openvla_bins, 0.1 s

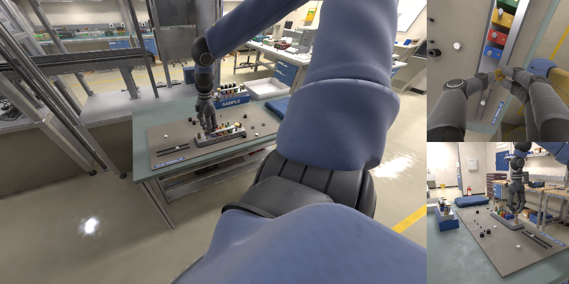R -36 -68 756, 0 72 70, 59 56 -58, 11, tips 0 -17 175, 15 16 177, -15 18 177. Base. Head -48 44. Camera 586, 0 -72 -70

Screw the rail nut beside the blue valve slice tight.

129 128 128 127 154 154 19 128 128 128 128 128 128 128 128 128 128 128 128 128 128
